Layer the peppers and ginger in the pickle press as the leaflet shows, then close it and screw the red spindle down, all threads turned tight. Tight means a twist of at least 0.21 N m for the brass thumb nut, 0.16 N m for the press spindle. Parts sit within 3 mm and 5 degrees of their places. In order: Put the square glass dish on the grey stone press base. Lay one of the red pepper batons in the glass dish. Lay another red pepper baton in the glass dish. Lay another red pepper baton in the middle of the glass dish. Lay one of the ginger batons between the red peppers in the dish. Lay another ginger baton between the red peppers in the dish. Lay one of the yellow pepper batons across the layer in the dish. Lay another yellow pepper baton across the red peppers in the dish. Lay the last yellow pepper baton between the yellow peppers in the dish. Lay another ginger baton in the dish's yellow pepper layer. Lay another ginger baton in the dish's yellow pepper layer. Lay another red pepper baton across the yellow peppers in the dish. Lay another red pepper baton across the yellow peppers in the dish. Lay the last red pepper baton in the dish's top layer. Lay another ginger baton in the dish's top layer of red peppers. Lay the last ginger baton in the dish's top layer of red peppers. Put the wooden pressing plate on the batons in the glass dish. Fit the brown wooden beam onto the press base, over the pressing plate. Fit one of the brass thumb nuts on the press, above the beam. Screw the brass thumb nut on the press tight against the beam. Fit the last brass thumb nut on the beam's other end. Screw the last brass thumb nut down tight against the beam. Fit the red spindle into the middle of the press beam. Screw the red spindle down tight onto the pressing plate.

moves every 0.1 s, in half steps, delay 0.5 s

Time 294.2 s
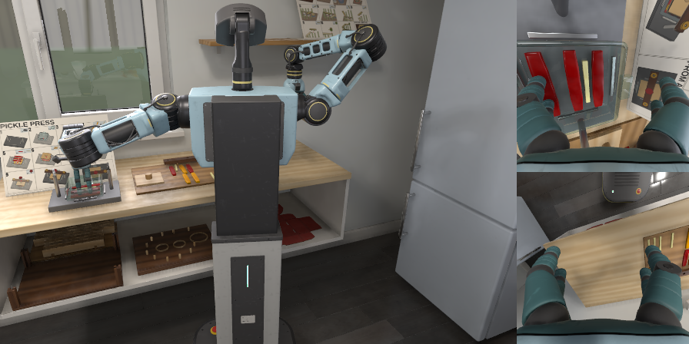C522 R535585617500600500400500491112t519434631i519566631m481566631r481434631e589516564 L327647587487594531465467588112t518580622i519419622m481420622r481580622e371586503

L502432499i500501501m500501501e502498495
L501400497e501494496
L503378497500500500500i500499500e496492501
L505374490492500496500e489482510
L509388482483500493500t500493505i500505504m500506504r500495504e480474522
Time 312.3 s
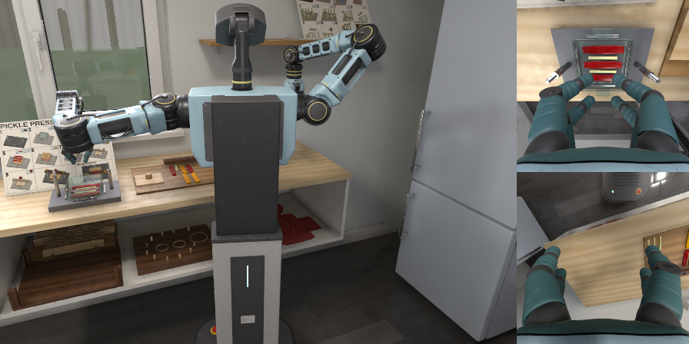C522 R535585617500600500400500491112t519434631i519566631m481566631r481434631e589516564 L331622578500600501593500536025t519520631i519479631m481480631r481521631e365577510

L648498561e485492537
L654498561
L655498563
L657500562499498498500
L657504562
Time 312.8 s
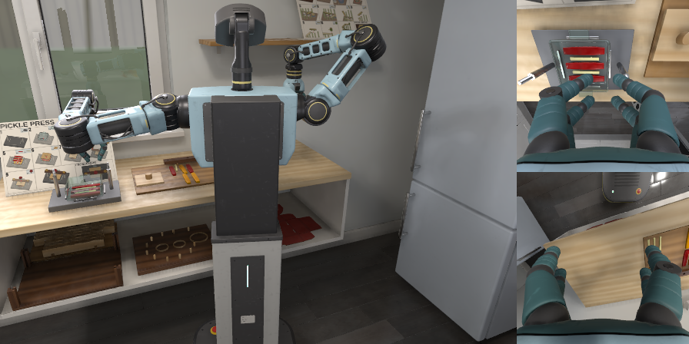C522 R535585617500600500400500491112t519434631i519566631m481566631r481434631e589516564 L347621585499600500593501536025t519521631i519479631m481480631r481521631e365578511

L656512561
L654524559
L652534560
L650544561
L649550559e523458653
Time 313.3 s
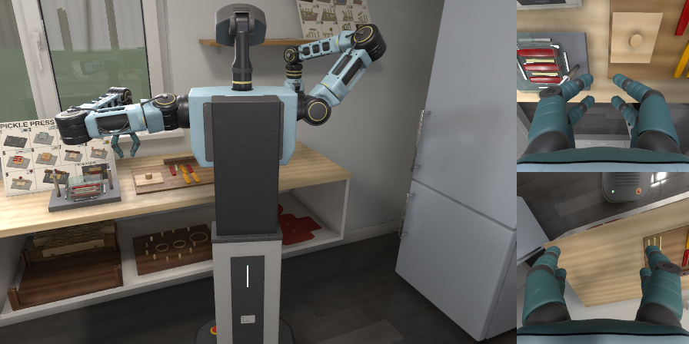C522 R535585617500600500400500491112t519434631i519566631m481566631r481434631e589516564 L375622598499600500593501536025t519521631i519479631m481480631r481521631e361573523

L644558556
L632568552
L602584539
L570596525
L539590514
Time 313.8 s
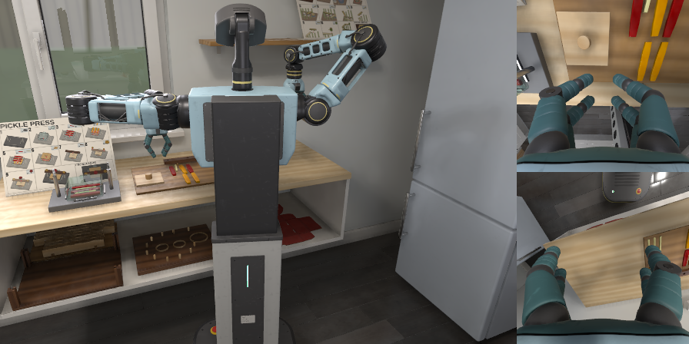C522 R535585617500600500400500491112t519434631i519566631m481566631r481434631e589516564 L403628610499600499593502536026t519521631i519479631m481480631r481521631e360565548

L518572504
L508546499
hold
hold
hold
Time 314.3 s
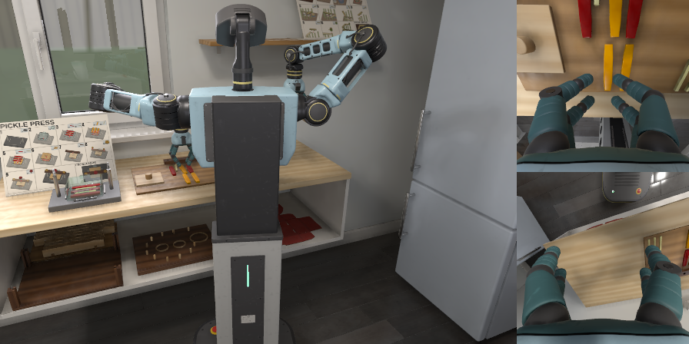C522 R535585617500600500400500491112t519434631i519566631m481566631r481434631e589517564 L422643617499600499593502536026t519521631i519479631m481480631r481521631e367564570

hold
hold
hold
hold
L499500498
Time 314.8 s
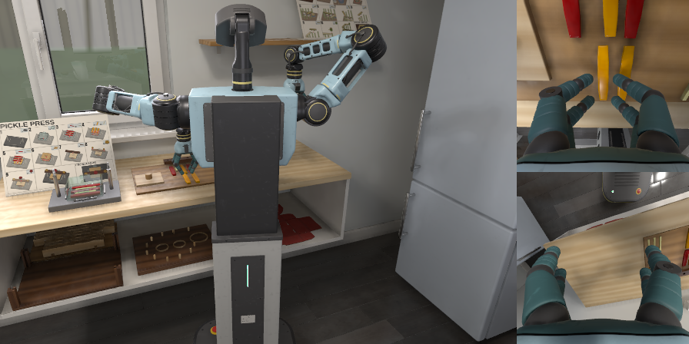C522 R535585617500600500400500491112t519434631i519566631m481566631r481434631e589517564 L423649617500600500593500536026t519521631i519479631m481480631r481521631e368566572

hold
hold
hold
L499498498
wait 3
L499508498
L501518497500498500500
L501534497
L501542497502496499500
L499542498
L499536498
L499524498
